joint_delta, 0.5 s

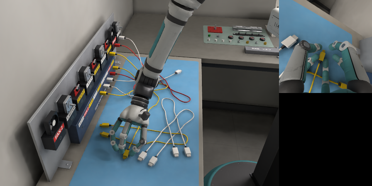R joints 5 75 83 -85 -43 138, 695 117 28, 39 65 -65, 70 -67 -24, 39, tips 0 -29 146, 27 -9 146, 17 23 146, -14 20 145, -25 -10 145. Torso joints 896. Camera 723 708 688, -10 -80 -59, -99 14 -1

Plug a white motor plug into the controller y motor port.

R503487517500499498517t500500500i500500500m500500500r480517505l478502505
